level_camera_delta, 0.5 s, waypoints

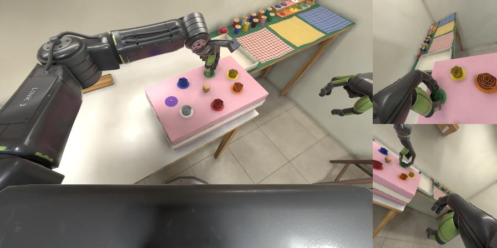R 416 349 258, -1 96 26, -26 -26 93, 43, tips 15 18 124, 24 76 125, 6 76 125, -10 40 66, -21 39 59. L 95 420 467, 8 100 -4, -44 0 -90, 26, tips 15 -27 124, 23 -67 125, 6 -69 125, -10 -43 56, -22 -42 50. Base. Head 0 62. Camera 567, 0 88 47, 100 0 0

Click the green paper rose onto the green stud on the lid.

R500500500500500500501t500500500i500500500m500500500r500500500l500500500 L499506500500500500485t502474491i498512496m499513495r500500500l500500500 B500500500
